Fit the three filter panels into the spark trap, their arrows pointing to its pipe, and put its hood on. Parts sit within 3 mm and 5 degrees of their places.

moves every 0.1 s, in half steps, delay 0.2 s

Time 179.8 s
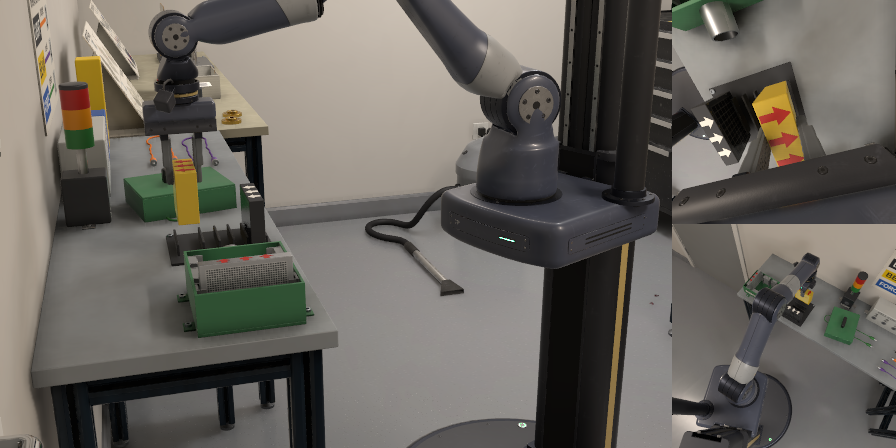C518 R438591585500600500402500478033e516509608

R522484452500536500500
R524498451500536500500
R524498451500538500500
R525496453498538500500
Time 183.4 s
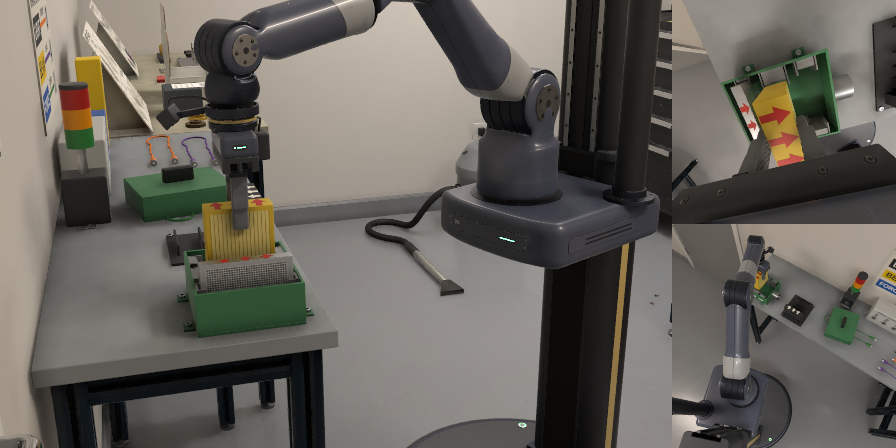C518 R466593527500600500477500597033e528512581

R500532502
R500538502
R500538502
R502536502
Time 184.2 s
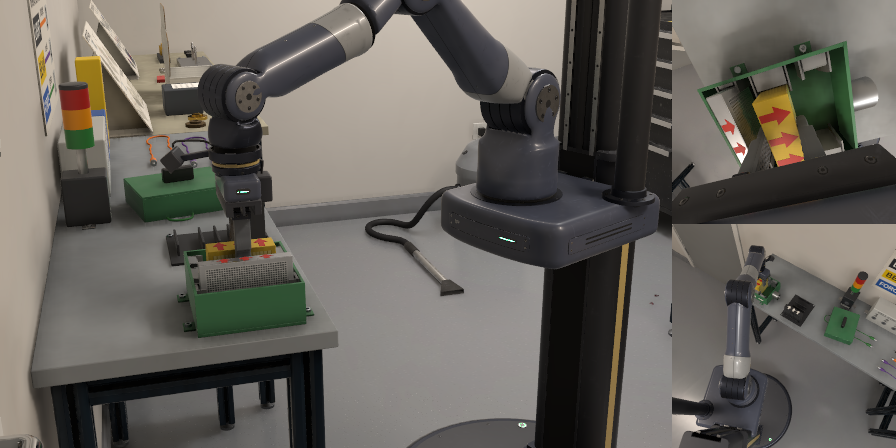C518 R466607527500600500477500597033e525517578

hold
R500502502500500500510
hold
hold
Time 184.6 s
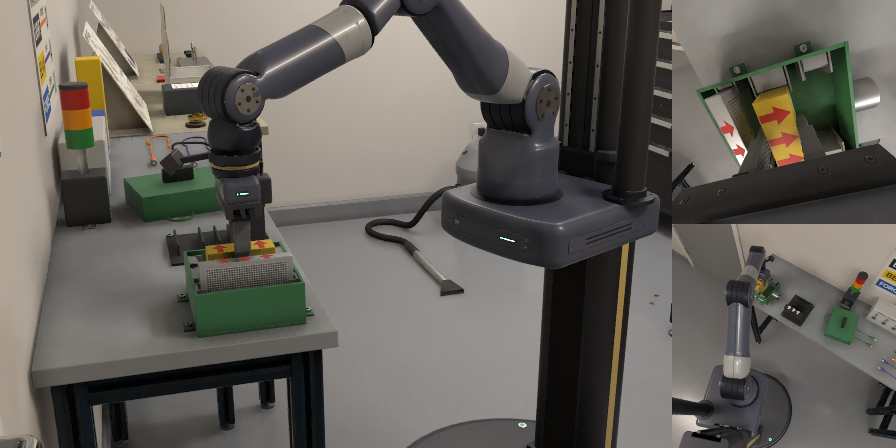C518 R466607527500600500477500597034e525517578

hold
R503492504
R502472502
R501448504500498500500
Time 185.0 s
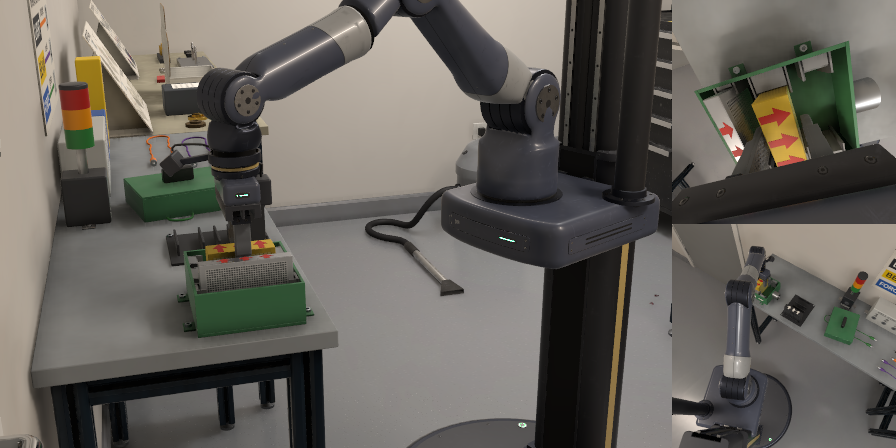C518 R466608527500600500477500597044e525517578

R501434518500490500500
R500434535500480500500
R500458547500470500500
R501484553500464500500
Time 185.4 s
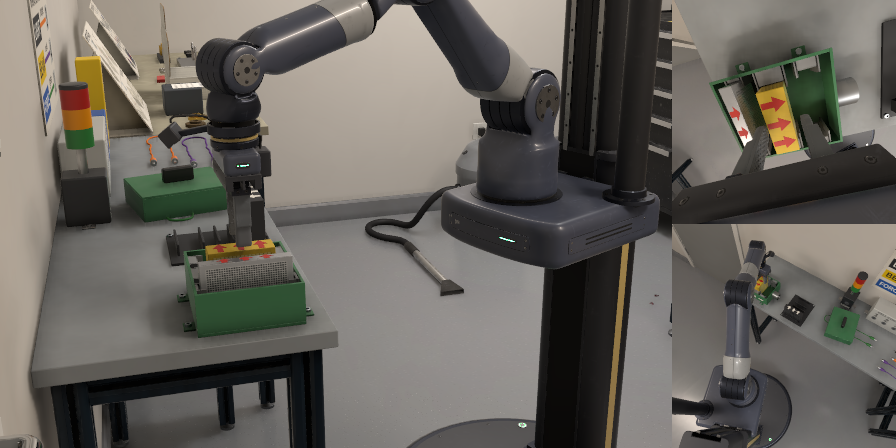C518 R466597529500600500472500596044e527513581

R499496557500462500500
R501496557500462500500
R501496557500464500500
R501496555500464500500
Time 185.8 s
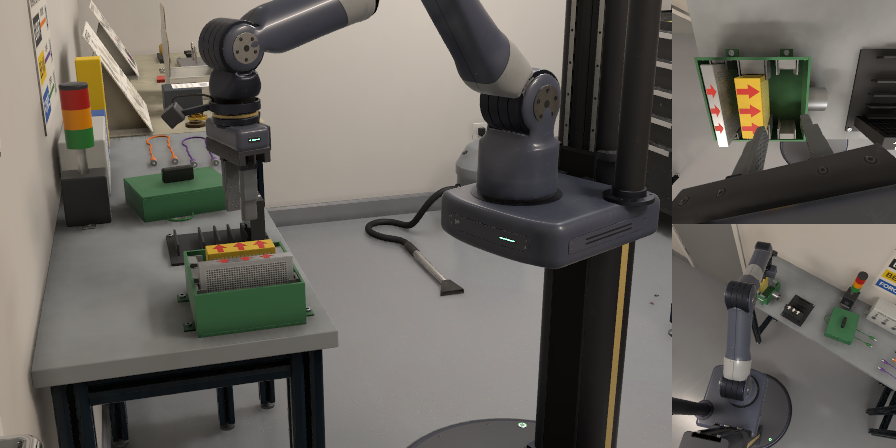C518 R465593540500600499447501585044e529506588

R499498555502464500500
R499498555502464500500
R499498557500462500500
R501496557500462500500
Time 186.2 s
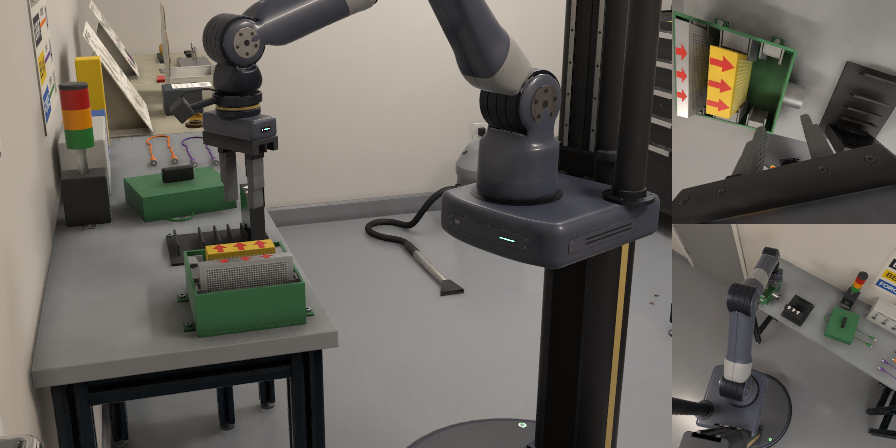C518 R465593552500600500426500567044e531502594

R501496557500464500500
R501498555500464500500
R501498555500464500500
R499496557502462502500
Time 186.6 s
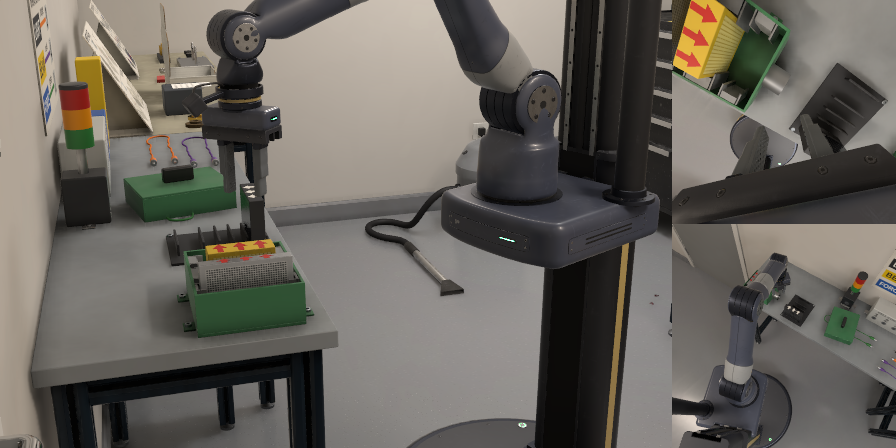C518 R465592564500600499410501543044e532498600

R499496555502462502500
R501498555500464500500
R501498555500464500500
R501498555500464500500
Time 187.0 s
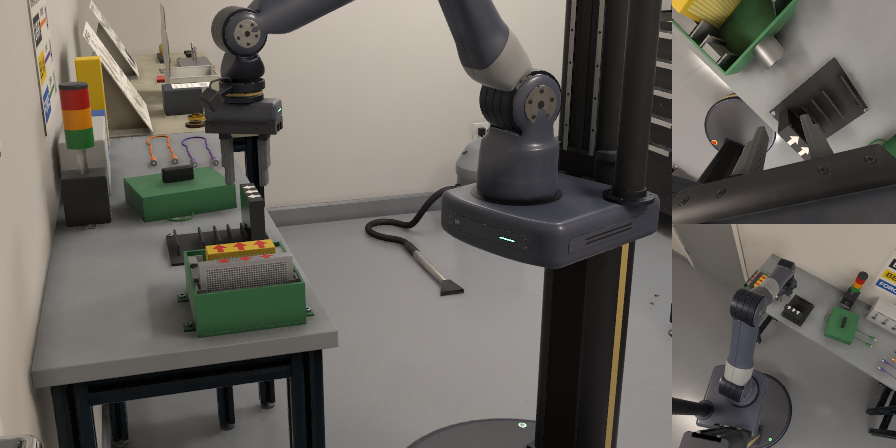C518 R464592576500600500401500515044e534496606

R501502555500464500500
R500506551500466500500
R500516538502474500500
R500524526502482500500
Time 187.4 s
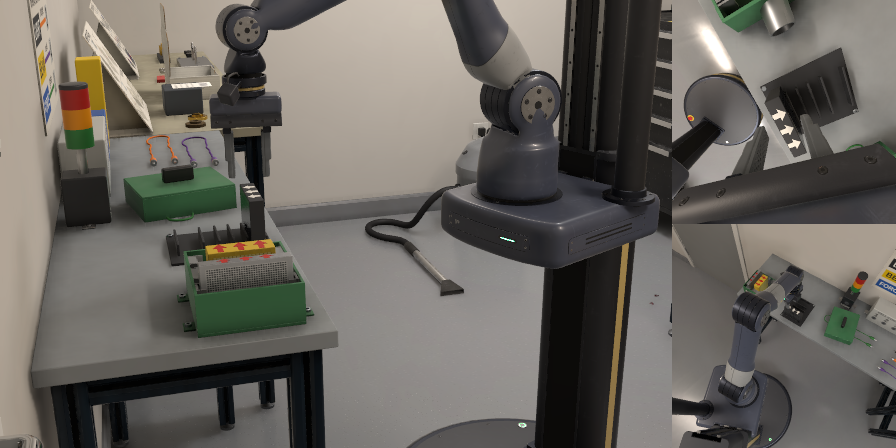C518 R464593588500600499401500488044e535494611

R500518514
R501504504500498500500
R502498502
hold
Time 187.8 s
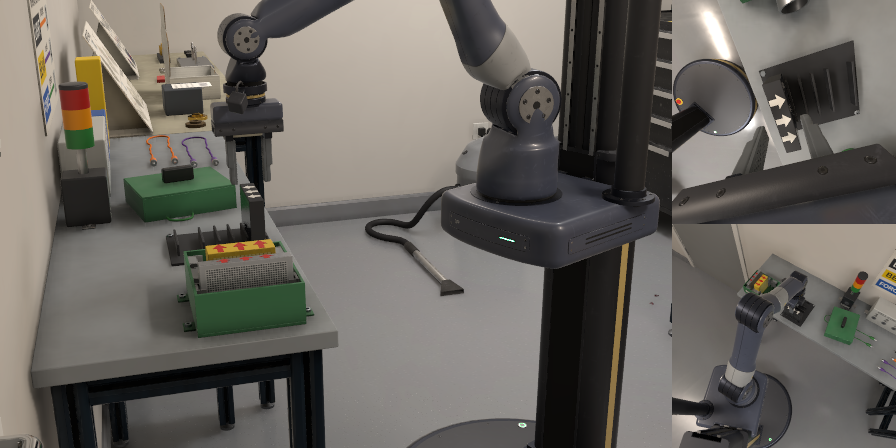C518 R464596593500600500403500477044e533494613

R502502500
R500514500
R500526500
R500534500
